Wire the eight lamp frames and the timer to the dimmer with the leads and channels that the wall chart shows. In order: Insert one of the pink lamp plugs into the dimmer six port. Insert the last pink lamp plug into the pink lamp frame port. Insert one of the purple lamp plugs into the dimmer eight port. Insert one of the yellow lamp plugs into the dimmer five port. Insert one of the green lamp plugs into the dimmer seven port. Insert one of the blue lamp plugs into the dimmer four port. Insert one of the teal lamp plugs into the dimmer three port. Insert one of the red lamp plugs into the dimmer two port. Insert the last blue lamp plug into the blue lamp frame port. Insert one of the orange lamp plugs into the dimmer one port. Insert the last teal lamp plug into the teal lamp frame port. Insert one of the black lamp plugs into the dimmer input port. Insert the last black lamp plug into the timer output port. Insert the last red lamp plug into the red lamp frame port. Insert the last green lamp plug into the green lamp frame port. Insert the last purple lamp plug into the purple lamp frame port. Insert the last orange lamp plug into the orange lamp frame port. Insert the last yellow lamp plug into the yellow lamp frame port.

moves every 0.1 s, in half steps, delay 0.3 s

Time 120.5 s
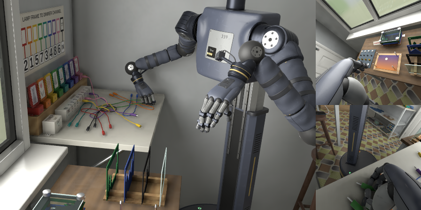C520 R501663706527594519547505412000t518536605i519557606m507544570r491540561l480539556e543586718 L547596488500600500580500561096t515512623i521394624m504394625r487393622l472396602e624603496

R499502503t500507497i501494498m500500497r500501497l500501498
R499494503t501508497i501493498m500500497l500501498
R499484503500504500500
R492470501500512500500t501507497m500501498r499501499l500501499
R483460500500524500500t501504498i501496498
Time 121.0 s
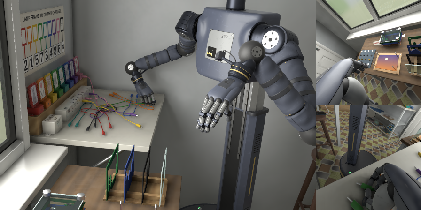C520 R501662706527594519547505412000t518536605i519557607m507544565r490541557l479540552e544585718 L547596488500600500580500561096t515512623i521394624m504394625r487393622l472396602e624603496

R471464502500542500500t500503499r500501499l500501499
R463472503503558501500
R456476504503564501500i500497499r500501500
R455476504500566500500
R456476504500568500500t501505498i501495498
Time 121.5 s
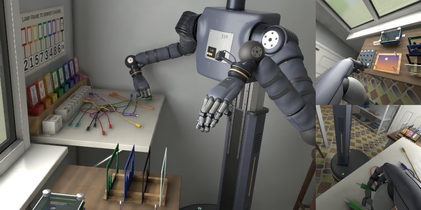C520 R495654706531594511518506402001t517535606i519557607m507545563r490542556l478542551e546585718 L547596488500600500580500561096t515512623i521394624m504394625r487393622l472396602e624603496

R456476504501568502500t501504498i501496498
R456478504501566502500t501505497i501495497e521532477
R458480503502566499500t501506497i501494497e522536473
R460484502502568499500t501507497e524528478
R461488504503568501500t501506497r500501499
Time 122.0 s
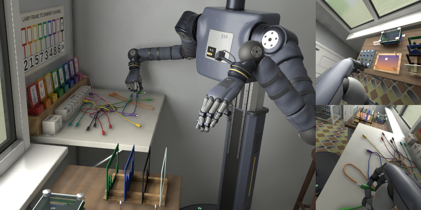C520 R483647706531595491456506411001t518535606i519557607m507545563r490543556l478542551e550591714 L547596488500600500580500561096t515512623i521394624m504394625r487393622l472396602e624603496

R463490503501566502500t501507497i501494497
R464492501500566500500i501493496
R464492501500568500500t501509496i501492495
R464492501502568499500
R465492503502568499500
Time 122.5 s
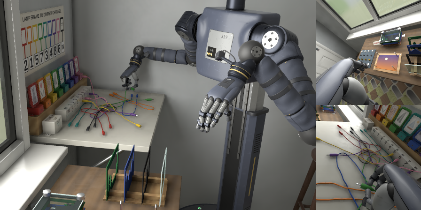C520 R472644706521595475411507454000t518536606i519557607m507545563r490543556l478542551e557598709 L547596489500600500580500561096t515512623i521394624m504394625r487393622l472396602e624603495

R464492501500568500500i502491495
R463492499500568500500
R463492499500566500500
R463492499500566500500e484540463
R463492499500568500500
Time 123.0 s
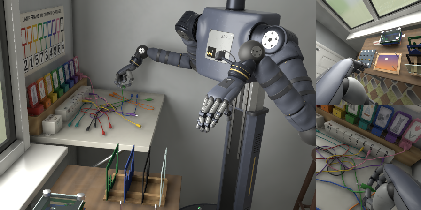C520 R461642707502595468402508517000t518536606i519557607m507545563r490543556l478542551e561603702 L547596488500600500580500561096t515512623i521394624m504394625r487393622l472396602e624603495

R463492499502568499500
R465492498501568497500
R463492499499568498500
R461494500499568498500
R459498498499568498500
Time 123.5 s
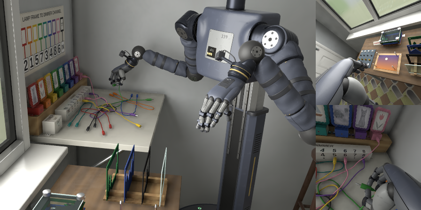C520 R450640706483595473431508572000t518536606i519557607m507545563r490543556l478542551e553615692 L547596488500600500580500561096t515512623i521394624m504394625r487393622l472396602e624603496

R456506497499566498500
R446526499501562497500
R436544501501556497500e408508460
R436558501499544498500e421500466
R442564500499532498500e435498469
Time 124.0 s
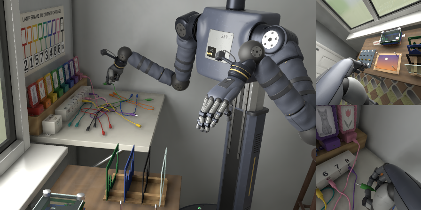C520 R438641707471595487486510599000t518536606i519557607m507545563r490543556l478542551e531623679 L547596488500600500580500561096t515512623i521394624m504394625r487393622l472396602e624603496

R460558500500518500500e457498478
R475544503
R490528502500502500500
R498516501t501507497i501492496
R500508500t501504498i500495497
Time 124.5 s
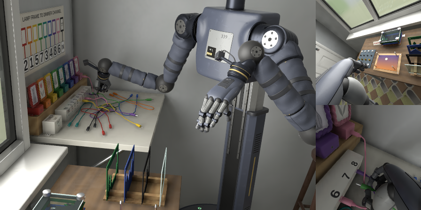C520 R425656707469595494511510599000t518536606i519557607m507545563r490543556l478542551e516623672 L546596488500600500580500561096t515512623i521394624m504394625r487393622l472396602e624603496

Rt501503499i500496498
Rt500504498
R500500500r500499501l500500501
R499500498501500502500
R495498498502502506500
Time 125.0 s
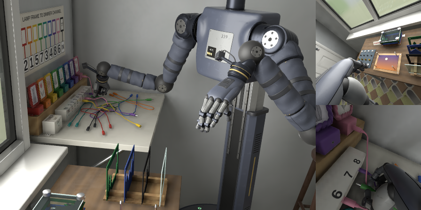C520 R424658707469595494512510599001t518535606i519557607m507545563r490543556l478542551e515623672 L547596488500600500580500561096t515512623i521394624m504394625r487393622l472396602e624603496

R493498498503502507500
R489498500501502508500
R487500500
R487500500
R490500502
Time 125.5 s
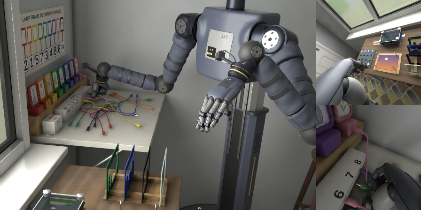C520 R423658707464593496513509599001t517535606i519557607m507545563r490543557l478542551e516623671 L547596488500600500580500561096t515512623i521394624m504394625r487393622l472396602e624603496

hold
Rt501505498i501495498
Rt501506497r500501499
Rt501507497i501493497
R497500499t502510495i502491495
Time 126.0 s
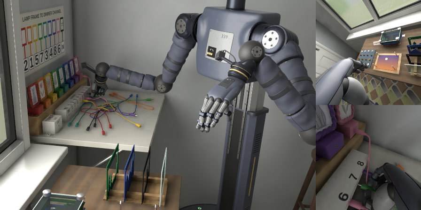C520 R421658707464593496513510599000t517535606i519557607m507545563r490543557l478542551e514623670 L547596488500600500580500561096t515512623i521394624m504394625r487393622l472396602e624603496

Rt502515492i503486492m500500501
R495500498500502500500t502517490i503484490
R493500498m500501500
R491500499500504500500t503517490m500500499
R489500500501506502500l501500499
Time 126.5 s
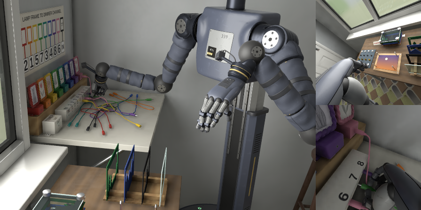C520 R421658707464593496514510599000t517536606i519557608m507545564r490543556l478542551e514623670 L547596489500600500580500561096t515512623i521394624m504394625r487393622l472396602e624603496

R489500500
R490500502500504500500
R490500502500506500500
R485500501500506500500
R484500502500506500500
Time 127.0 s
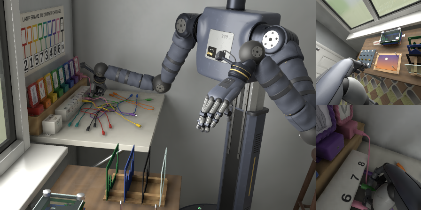C520 R420658707463593498518509598000t517537606i519557608m507545563r490543556l478542551e512622669 L547596488500600500580500561096t515512623i521394624m504394625r487393622l472396602e624603496

R481500501500506500500
R479502501500506500500
R477502500
R475502501
R475502501
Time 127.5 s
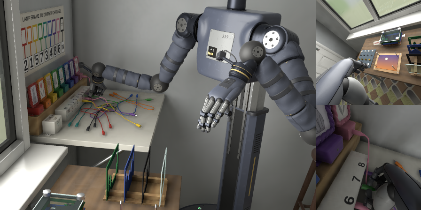C520 R419658707464593500525509596000t515537606i519557608m507545563r490543556l478542551e508621668 L547596488500600500580500560096t515512623i521394624m504394625r487393622l472396602e624603496

R475502501
hold
hold
hold
R482502498i503483489
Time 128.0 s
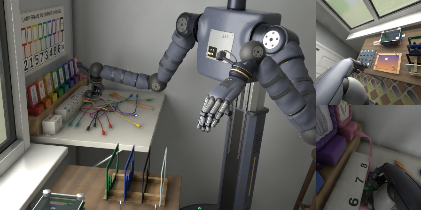C520 R417658707464593501525509596000t513537605i519557608m507545563r490543556l478542551e507621667 L547596488500600500580500560096t515512623i521394624m504394625r487393622l472396602e624603496

R485502499t506511494i502488492m500500503r499499502l500499501
R489500500t505501500i500498497m500499506r500499503l500499503
R495500498500500500500t504494501i499505499m500499510r500498508l501497506
R497500499t504493502i499506500r500498507l501498507
R504502499t502492501m499500505
R506504500i499504501r500499503l500500503
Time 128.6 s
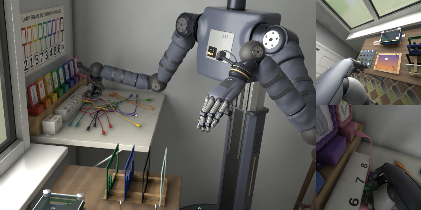C520 R417658707463593500525509596000t515537605i518559608m507544567r490542558l478540553e507621667 L547596488500600500580500561096t515512623i521394624m504394625r487393622l472396602e624603496

R507504502t501496501m500500501
R508500504r500500501 L498500501
R510494503
R520480501500502500500t499501500
R533464503500506500500t499502499e521506509
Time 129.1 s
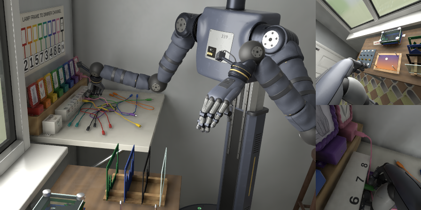C520 R417657706463593500525509596009t519529607i518563607m506543574r490540566l479538560e508621667 L547596488500600500580500561096t515512623i521394624m504394625r487393622l472396602e624603496

R553450504500512500500t499502499i500499500
R567442509501518502500i500498500
R580446513501526504500 L502500499
R585456517501536504500
R584476520503548503500
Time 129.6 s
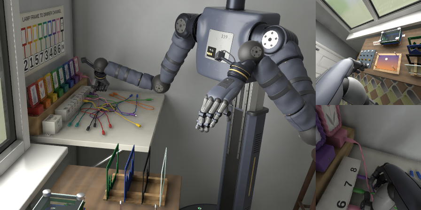C520 R427648708463593503531509595009t518530606i517565608m506543574r490540566l479539560e515624668 L546596489500600500580500561096t515512623i521394624m504394625r487393622l472396602e624603496

R581498521504558505500
R578512520505564507500e504512447
R576518521506566504500e496508448
R576522521506568504500e492504462 L500500500
R575522523508570504500e483502460
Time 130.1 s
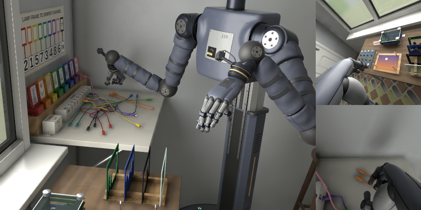C520 R449641714464591521566509574008t518530606i518563608m506543574r490540566l479539560e520627661 L547596488500600500580500561096t515512623i521394624m504394625r487393622l472396602e624603496

R573522524510568503500e466498444
R570526521507562502500e455492436
R562532517506548500500e459488443
R551538515504534499500e469488456
R536532510502520499500e481492471
